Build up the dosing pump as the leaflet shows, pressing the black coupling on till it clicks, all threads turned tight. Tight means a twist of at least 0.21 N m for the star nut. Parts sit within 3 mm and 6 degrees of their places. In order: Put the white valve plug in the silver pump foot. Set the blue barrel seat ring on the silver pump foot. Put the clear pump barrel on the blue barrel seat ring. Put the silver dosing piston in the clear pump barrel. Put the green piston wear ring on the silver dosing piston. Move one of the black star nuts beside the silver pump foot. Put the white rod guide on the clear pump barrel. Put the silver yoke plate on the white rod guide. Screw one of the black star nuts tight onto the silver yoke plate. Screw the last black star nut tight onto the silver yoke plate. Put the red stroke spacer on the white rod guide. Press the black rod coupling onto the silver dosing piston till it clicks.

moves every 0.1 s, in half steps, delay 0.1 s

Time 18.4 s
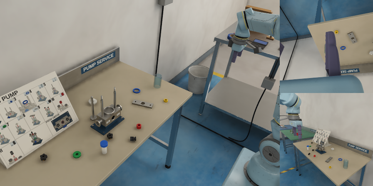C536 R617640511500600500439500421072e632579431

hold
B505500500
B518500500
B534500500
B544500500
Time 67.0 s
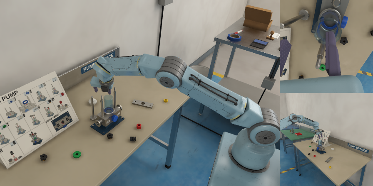C536 R466689505503593536599502487058e533621448

R434512529512436502500
R440518527512440502473
R444526523512446502500
R458528519509458501500
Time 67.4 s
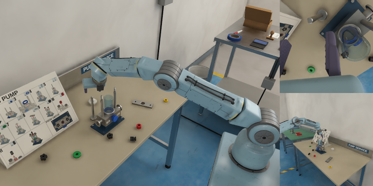C536 R452690511485590541595502532056e532629454

R473522513504474500500
R486512508503486501500
R494506502501494502500
hold
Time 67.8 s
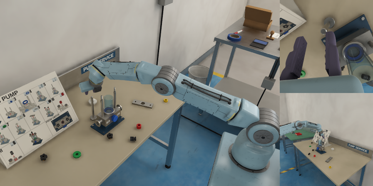C536 R446695514476588540585500553031e531638459

R500500500
hold
hold
R500510500499502498500
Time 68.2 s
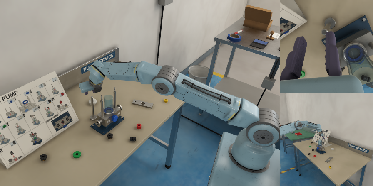C536 R446695514475588540585500553031e531637459

R500520500497504499500
R499534503497506499500
R500538504
R500540504499502498500
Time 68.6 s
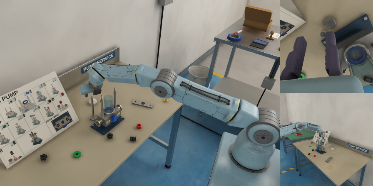C536 R445700514477589539586500551031e530641460

R498530505
R497518503
R496510502
hold
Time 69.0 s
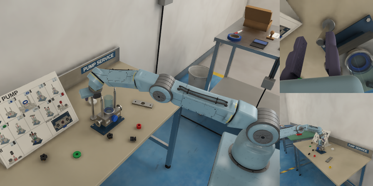C536 R445706515478589539586500550031e530648461

R500502500500500500474
R499500498
hold
R497500499
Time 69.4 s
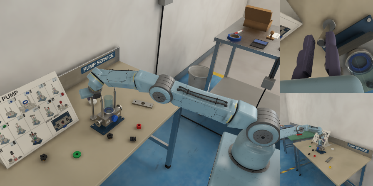C536 R445706515477589539586500550012e530649461

hold
hold
hold
hold
